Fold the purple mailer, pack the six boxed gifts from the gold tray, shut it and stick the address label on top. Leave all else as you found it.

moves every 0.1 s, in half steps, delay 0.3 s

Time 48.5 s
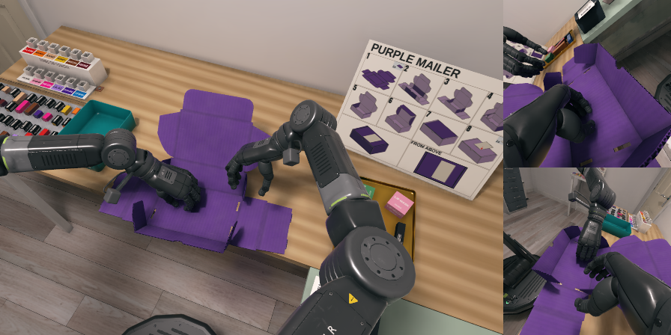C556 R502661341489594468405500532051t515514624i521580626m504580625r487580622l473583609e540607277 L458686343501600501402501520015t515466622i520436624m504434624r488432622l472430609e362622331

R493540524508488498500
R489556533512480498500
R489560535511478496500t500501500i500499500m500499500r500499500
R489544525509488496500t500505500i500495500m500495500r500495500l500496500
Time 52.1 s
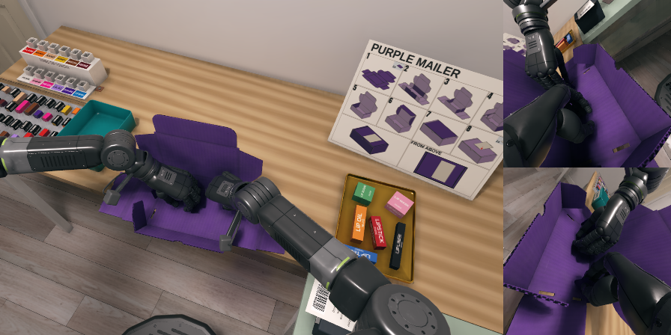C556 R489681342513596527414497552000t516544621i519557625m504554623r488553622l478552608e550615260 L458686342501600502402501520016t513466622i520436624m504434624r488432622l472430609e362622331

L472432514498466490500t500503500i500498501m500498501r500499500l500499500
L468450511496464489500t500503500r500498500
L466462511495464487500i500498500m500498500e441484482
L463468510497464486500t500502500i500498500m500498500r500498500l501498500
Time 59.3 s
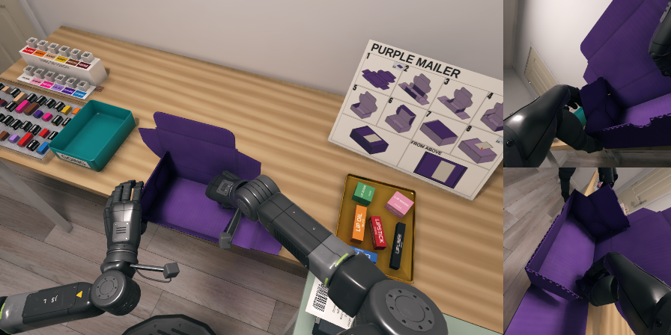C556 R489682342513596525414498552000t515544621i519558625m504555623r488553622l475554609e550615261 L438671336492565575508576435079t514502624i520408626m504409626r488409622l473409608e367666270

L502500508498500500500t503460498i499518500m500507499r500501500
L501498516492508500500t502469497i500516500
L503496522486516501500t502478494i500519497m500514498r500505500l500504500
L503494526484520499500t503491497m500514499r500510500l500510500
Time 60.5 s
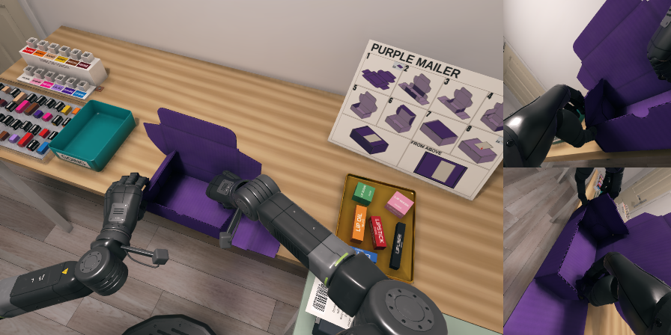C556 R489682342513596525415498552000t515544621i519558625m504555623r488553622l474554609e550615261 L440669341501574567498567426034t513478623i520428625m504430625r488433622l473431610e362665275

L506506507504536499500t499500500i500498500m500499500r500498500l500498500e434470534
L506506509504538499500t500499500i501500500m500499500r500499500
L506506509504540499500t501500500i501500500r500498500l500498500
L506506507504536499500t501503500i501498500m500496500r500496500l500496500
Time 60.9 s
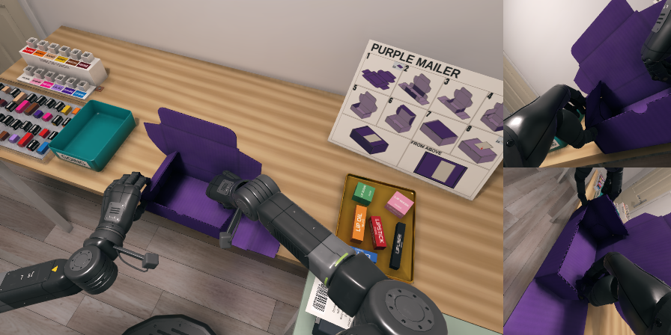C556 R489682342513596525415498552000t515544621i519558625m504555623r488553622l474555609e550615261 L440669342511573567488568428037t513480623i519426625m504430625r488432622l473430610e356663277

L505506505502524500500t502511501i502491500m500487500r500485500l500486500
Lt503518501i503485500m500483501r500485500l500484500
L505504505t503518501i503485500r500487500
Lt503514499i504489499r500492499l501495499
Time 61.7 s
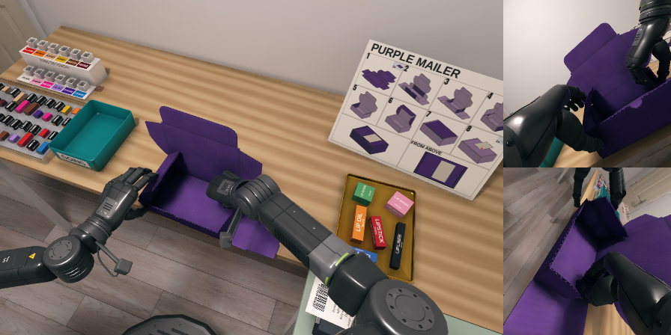C556 R489682342513596525415498552000t515544621i519558625m504554623r488553622l474555609e550615261 L441670343530570564470571436078t516502624i521406625m504412626r488413622l473413610e341654284

L505492515495514503500t500475500i499516500m500506499
L507496515491522506500t501474499i499515500m500507499r500505500l500504500
L506502511488528511500t500486499i500508500m500503499
L509504506484532512500t501492499i501507500m500504500r500510500l500509500
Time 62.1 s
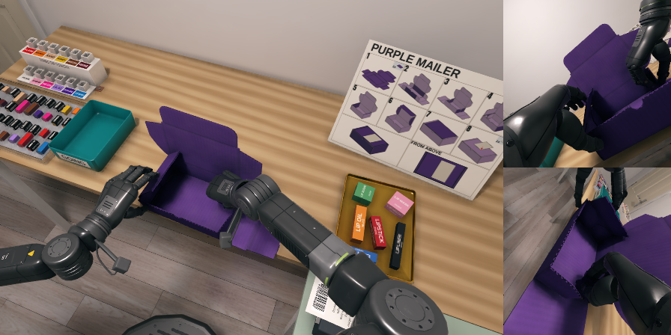C556 R489682342513596525415498552000t515544621i519558625m504554623r488553622l473555609e550615261 L442669343532571563468570437072t515499625i521410626m504413626r488411621l472409609e340653285

L511502506484532512500t500499500i501504500m500501501
L513504505484532513500
L513506503483530516500
L513510505479524519500t501495500i501505500m500503500r500504500l500504500
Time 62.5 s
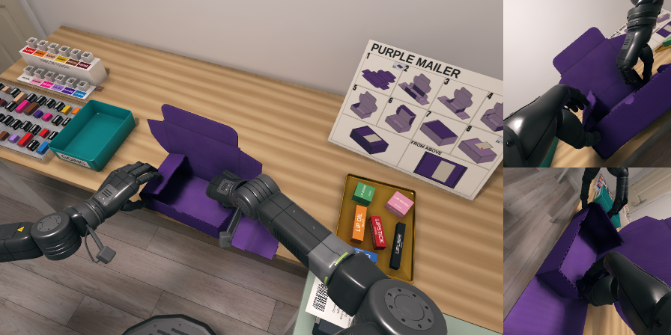C556 R489682343513596525415498552000t515544621i519558625m504554623r488553622l473555609e550615261 L443670345537579549451562438055t515488625i520417625m504419625r488419621l473417609e335646293

L514514507478520523500t501496500i501504500e514446569
L513516505481518526500t501497500i501502500
L513518505484518530500t501498500
L513520503484518532500t500499500m501501500
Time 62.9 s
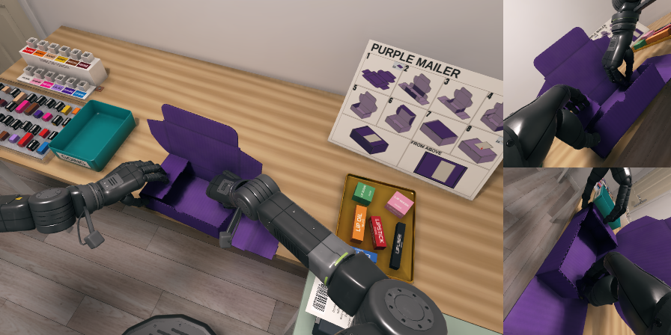C556 R489682343513596525415498552000t515544621i519558625m504554623r488553622l473555609e550615261 L445671345535588531433547442055t514490625i521420625m503420625r488423621l473421609e333635305

L511522502487516533500i500499500
L508524500487516533500
L508524500487516533500i500499500m500499500
L506522501487516533500t499499500
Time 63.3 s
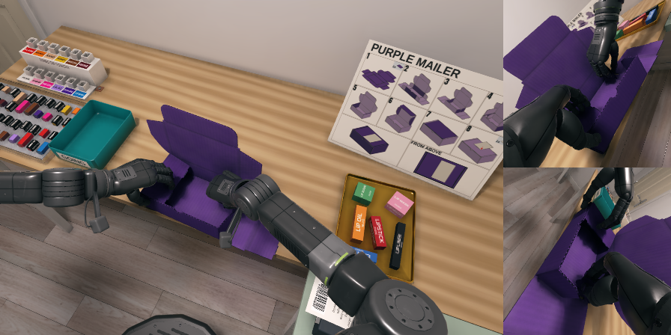C556 R489682343513596525415498552000t515544621i519558625m504554623r488553622l473555609e550615261 L447673344519597517418525448055t516491625i521420625m504422625r487425621l473423609e338625318

L502520500490516531500
L489514498493522516500
L477508497496526499500
L471506496496528491500
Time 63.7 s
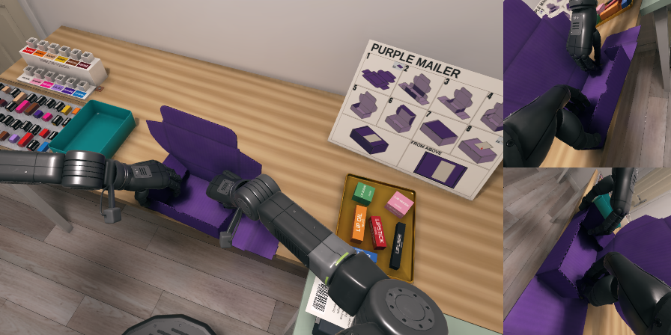C556 R489682343513596525415498552000t515544621i519558625m504554623r488553622l473555609e550615261 L448677344497600508410501457056t516491625i521420625m504421625r488424621l473423609e348620327

L473504498496528491500t500504500i500492500m500490500r500488500l500487500
L480504504495528497500t500502500i500494500m500492500r500491500l500488500
L489506508492528502500t500504500i500493500m500492500r500489500e501470512
L495504513493530504500r500492499l500497499
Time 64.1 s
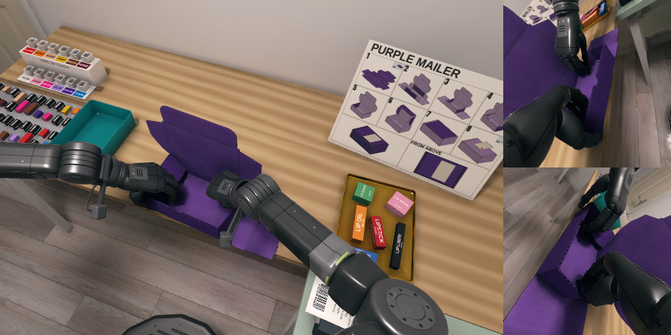C556 R489682343513596525415498552000t515544621i519558625m504554623r488553622l473555609e550615261 L444679342499600506403500475055t515490625i521419625m504421625r488422622l473423609e346616327

L497502513495530503500t500499500i499500500m499500500r500498500l500501500
L501502512506528501500t500493500i500504500m500503500
L502504512518524498500t501490500i500505500l500506500
L502504512523522495500
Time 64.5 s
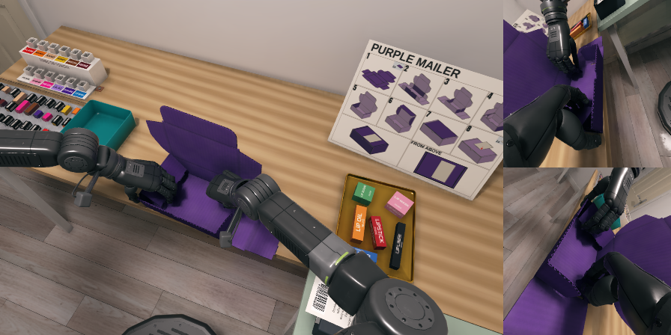C556 R489682343513596525415498552000t515544621i519558625m504554623r488553622l473555609e550615261 L442680344499600502400499497068t515494625i521412626m504412625r488408621l472411609e345611329

L502504512525524495500t500494500i500504500m500503500r500501500l500505500
L501504516527522494500t500496500i500504500m500504500l500503500
L503504522529520492500t500496499i500505500m500505500l500503500
L503504526529518492500t500496499i500505500m500504500r500501500l500503500
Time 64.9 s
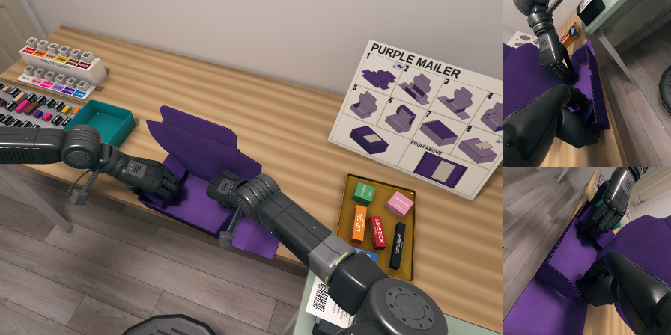C556 R489682343513596525415498552000t515544621i519558625m504554623r488553622l473555609e550615261 L442680347502599515401500515055t515485625i521416626m504414625r488410622l472417609e346610330

L504506528529516492500t500496500i499506500m500504500l500504500
L505508532529516490500t500497500
L505512534529514490500t500497500i499507500m500504500r500501500l500503500
L506512540530510488500t500495499i500507499m500504500l500502500
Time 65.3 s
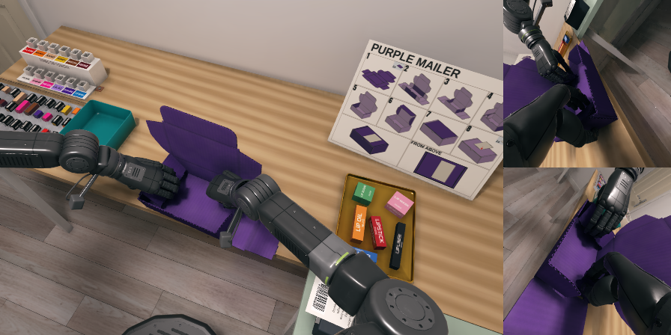C556 R489682343513596525415498552000t515544621i519558625m504554623r488553622l473555609e550615261 L444681352511593534405500530047t515480624i522417626m504419625r488411622l472420609e344611329

L508514539530508488500t500493498i500507499m500505499r500501500l500502500
L505510525519506492500t501491498m500506499r500502500l500502500
L502506512t501489498l500502500
L502506508502498500500i499504500
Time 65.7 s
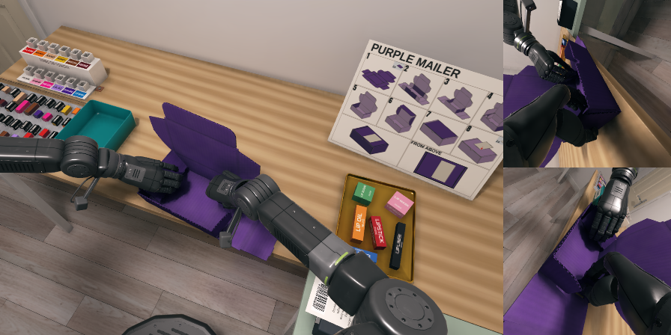C556 R489682343513596525414498552000t515544621i519558625m504554623r488553622l473555609e550615261 L446682359523582552408500539043t515479624i521422625m504421625r488412622l472424609e344613328

Lt501488498i499505500m500506500r500502500
Lt501487498m500507500
Lt501486497i500506499r500502500
L504504509505498497500
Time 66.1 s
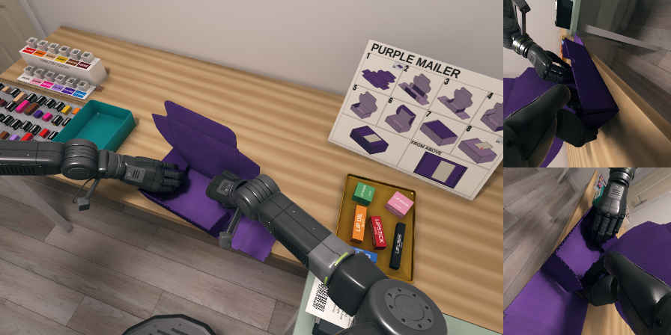C556 R489682342513596525415498552000t515544621i519558625m504554623r488553622l473555609e550615261 L446683361526579556409500542041t515478624i521424625m504421625r488414622l472426609e343614327

L504502511515498493500t501484497i500507499m500508499r500503500
L502498512522498489500
L503496514524498487500t499483496i498509499r500503500
L505496515528496486500t499483496i498511498m499510498r500503500
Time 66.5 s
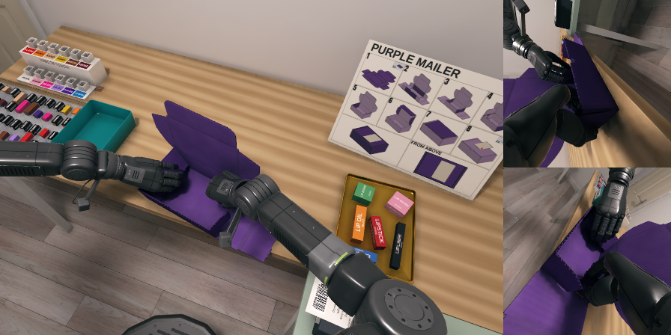C556 R489682343513596525415498552000t515544621i519558625m504554623r488553622l473555609e550615261 L446682361527577558409500542040t516477624i522424625m505421625r488416622l472426609e343615327

L506494517530496486500t498483495i497514497r500503500
L505494515524496487500
Lt498484495i496519497m501510497r500503500
hold
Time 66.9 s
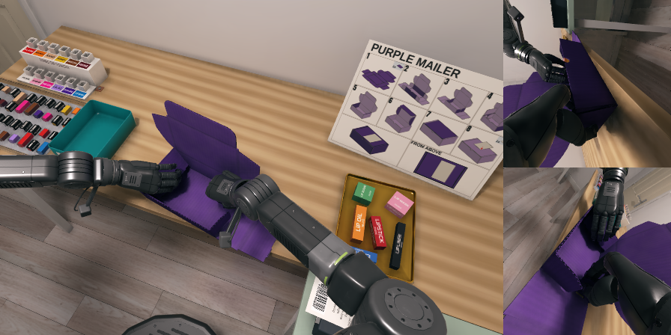C556 R489682343513596525415498552000t515544621i519558625m504554623r488553622l473555609e550615261 L446681362532565569409499543039t518474623i524420626m504421626r488419622l472426609e340621322

Lt498483495i496521496m501511497r500504500
hold
Lt498481494i496523496m501512497r500504499
Lt498480494r500504499
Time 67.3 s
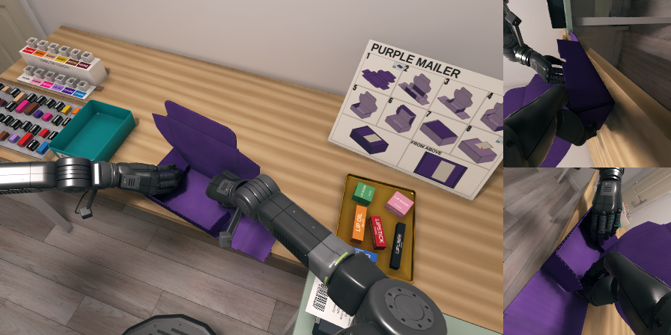C556 R489682343513596525415498552000t515544621i519558625m504554623r488553622l473555609e550615261 L446681363534561572410499543038t518472623i524419626m503421625r488422622l472426609e338625319

hold
Lt498479493i495524495m501513496r500503500
R501526496 Lt498478492i495525495r500503500
R501530496
